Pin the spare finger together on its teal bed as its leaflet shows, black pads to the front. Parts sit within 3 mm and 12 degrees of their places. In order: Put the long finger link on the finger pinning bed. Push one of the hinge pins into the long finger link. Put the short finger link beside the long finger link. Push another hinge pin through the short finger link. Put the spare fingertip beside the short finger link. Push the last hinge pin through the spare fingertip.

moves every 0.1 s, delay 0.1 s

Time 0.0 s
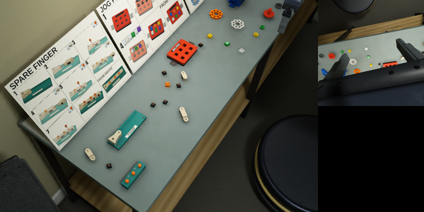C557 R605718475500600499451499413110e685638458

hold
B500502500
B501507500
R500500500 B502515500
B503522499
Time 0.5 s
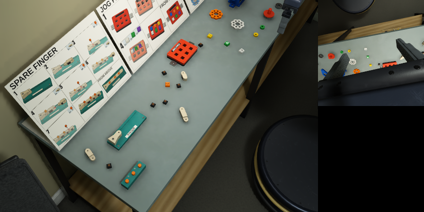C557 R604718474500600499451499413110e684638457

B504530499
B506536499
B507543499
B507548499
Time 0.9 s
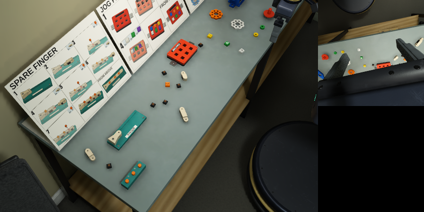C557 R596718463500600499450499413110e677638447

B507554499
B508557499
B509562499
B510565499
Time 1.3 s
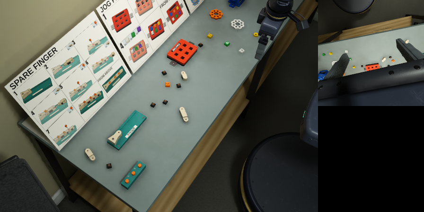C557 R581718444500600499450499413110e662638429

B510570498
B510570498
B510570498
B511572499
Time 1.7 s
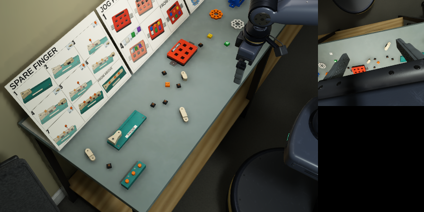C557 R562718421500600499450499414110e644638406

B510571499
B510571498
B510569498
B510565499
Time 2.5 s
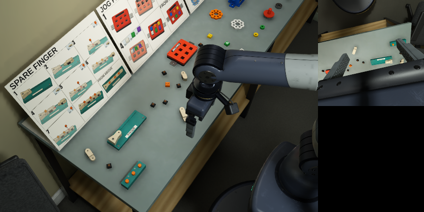C557 R526718377500600499449500414110e608638361

B506540499
B505534499
B504528500
B503520500
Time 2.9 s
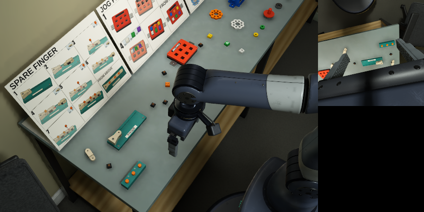C557 R516718364500600499449500414110e596638347

B502514500
hold
hold
hold
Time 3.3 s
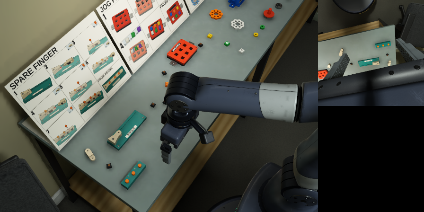C557 R513718361500600499449500414110e592638342

hold
hold
hold
hold
R502509513500503500460
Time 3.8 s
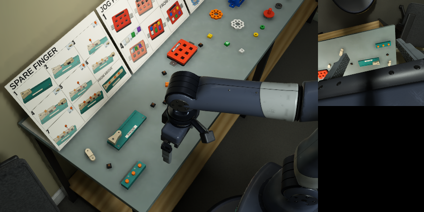C557 R513718361500600499449499414110e592638342

R504520526500507500460
R506528536500510500460
R507531541500511500460
R507534545501512500460
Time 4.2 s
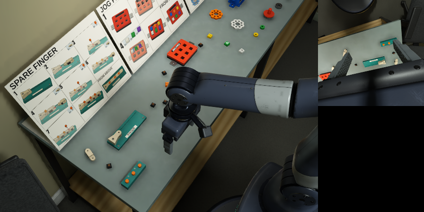C557 R514726370500600499441499419092e589639344

R507536548501513500461
R507536548501513501500
R507537548501513500500
R507536547501513500500
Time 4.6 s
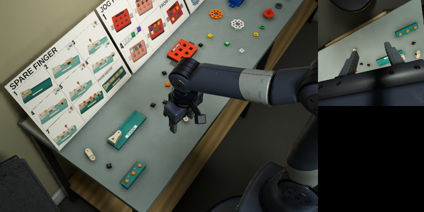C557 R517741391500600499427499432056e579641352

R507536548501513500500
R507536548501513500500
R507537547501513500500
R506538542501512501500
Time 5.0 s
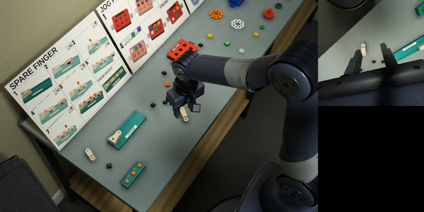C557 R519757411500600499415500447044e568646367

R505538537501511501500
R504534528501510500500
R503530520501508500500
R502523512501506500500
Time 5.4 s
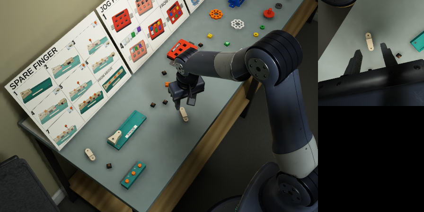C557 R522773427500600499407500463044e561655382

R502517508501504500500
R501508504500502500500
hold
hold
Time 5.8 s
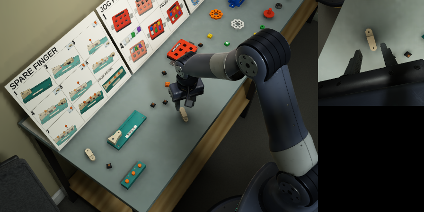C557 R522781431500600500405500469044e558660387

hold
hold
hold
R501499499
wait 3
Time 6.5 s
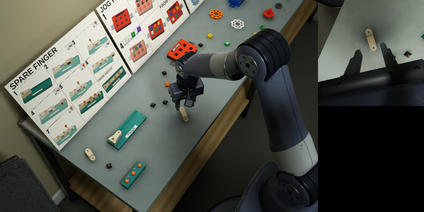C557 R522781431500600500405500469044e558660387

R501506497
R501513495500500500490
R501518495
R501519497
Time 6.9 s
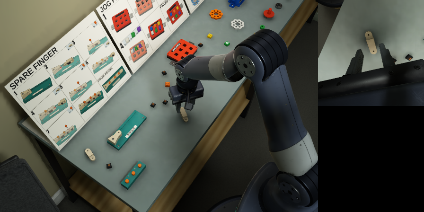C557 R522785430500600500405500469034e557661388

R501517498
R500513499
R500509500
R501506500
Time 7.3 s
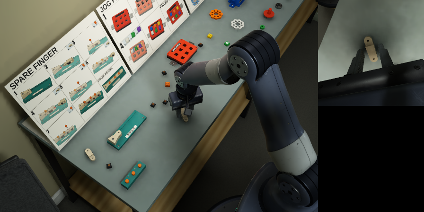C557 R522792429500600500405500469034e555665391

hold
hold
R500499500
hold
R500500500500500501466
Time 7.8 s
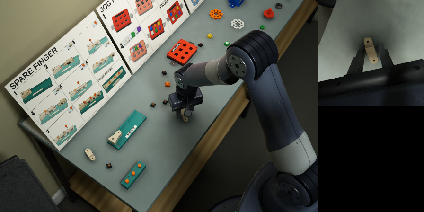C557 R522793429500600500405500469034e554665391

hold
hold
hold
hold
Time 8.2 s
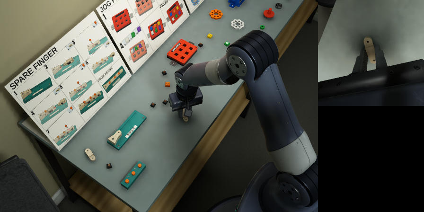C557 R522793429500600500405500469018e554666392

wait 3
R501493499
R500486499
R494477498500502500500
R485472497500506500500
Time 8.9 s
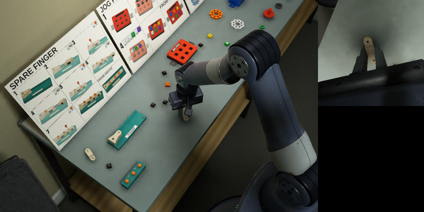C557 R522790429499600500405499469018e555664390

R470474493500514500500
R456481489500522500500
R444490487500528500500
R438497487500530500500
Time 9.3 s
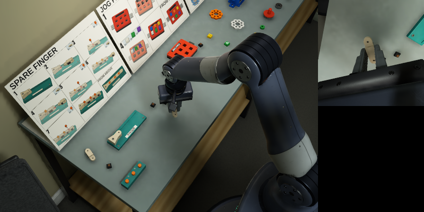C557 R510780426500600500401500488018e553661384

R438500486501530501500
R441501486501530501500
R451507489500526501500
R462515492500522501500
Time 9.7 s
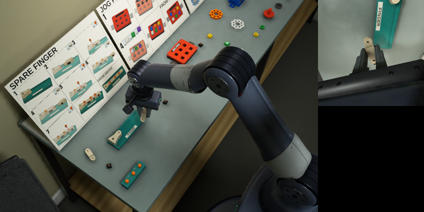C557 R483779420501600501405500532018e539670381

R477518495500516501500
R488516497500510501500
R497509499500505501500
R500502500
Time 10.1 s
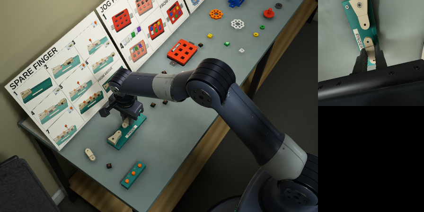C557 R471786418501600500416500554018e531679381

R501499500
hold
hold
R501501498500501500500
R500502496500503500500
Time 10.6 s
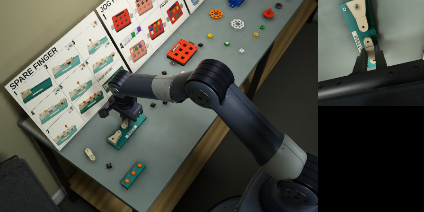C557 R471787417500600500417500556018e530680382

R499503496500503500500
R499503497
R500504498
R500503498
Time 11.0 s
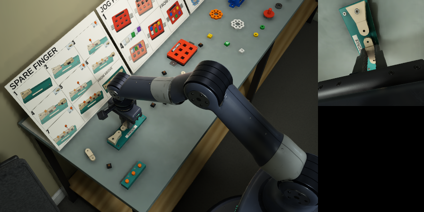C557 R470789416500600500419500558018e530680381

R499502497
R498501497
R498500496
R497499496
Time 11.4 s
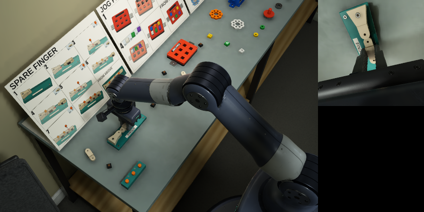C557 R470790415500600500419500558018e529681381

R497499495
R497499495
R498499495
R498499496
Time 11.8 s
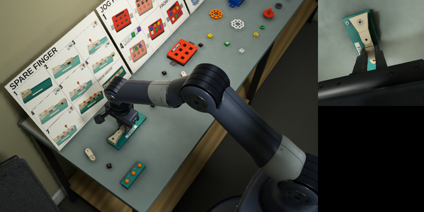C557 R468790413500600500419500558018e528681380

R498499497
R499499498
hold
hold
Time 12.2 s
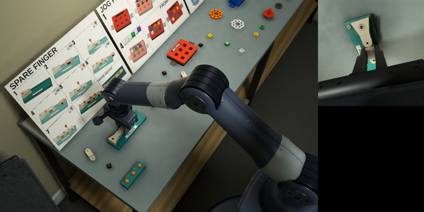C557 R467790412500600500419500558018e527682379

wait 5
R501499501500500500511
hold
R501499500
hold
R501497500
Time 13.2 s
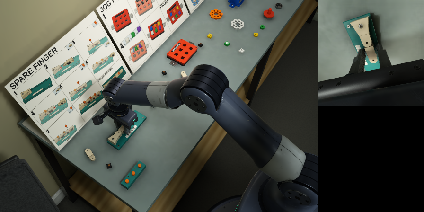C557 R467790412500600500419500558029e527682379

R501495500
R501491500
R501489500
R503487496
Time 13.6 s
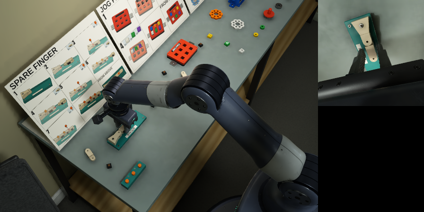C557 R467788412500600500419500558029e528681379

R507484486
R512484474
R518491462
R521498455
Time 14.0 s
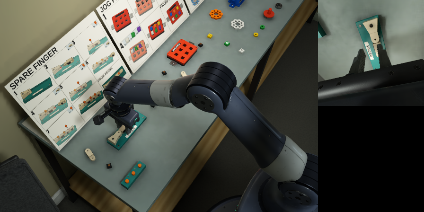C557 R470782406500600500419500558029e531674375

R522499453
R521499454
R518499461
R514501470
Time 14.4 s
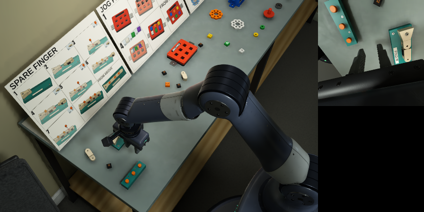C557 R479781386500600501419500558029e536664364

R510505480
R506507488499500501500
R503504495
hold
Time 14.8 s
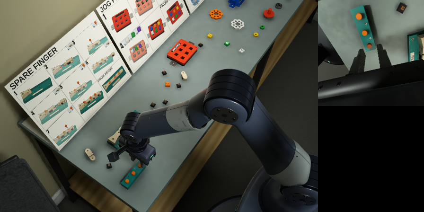C557 R483783376500600500419500558029e537662360

hold
R502504500
R503509500
R502510500
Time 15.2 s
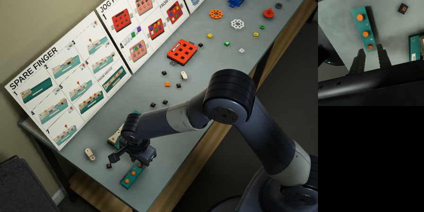C557 R483784376500600500419500558029e537662360

R501508500
R501506500
R501503500
R501501500
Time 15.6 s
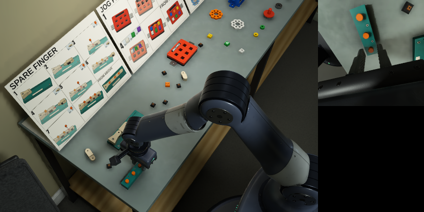C557 R483788376500600500419500558029e535664361

hold
hold
hold
R501499500500500500471
hold
